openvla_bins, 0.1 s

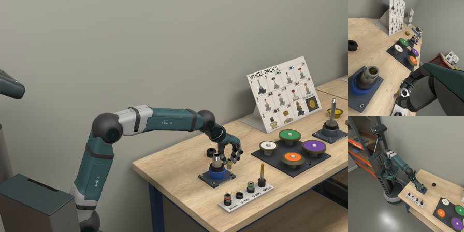R 211 168 1656, 5 90 44, 88 -25 40, 19, tips 15 29 124, 21 63 126, 4 63 125. Base. Camera 1025, -5 -90 -44

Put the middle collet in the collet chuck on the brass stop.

121 117 139 129 121 126 11 128 128 128 128 128 128 128 128 128 128 128 128
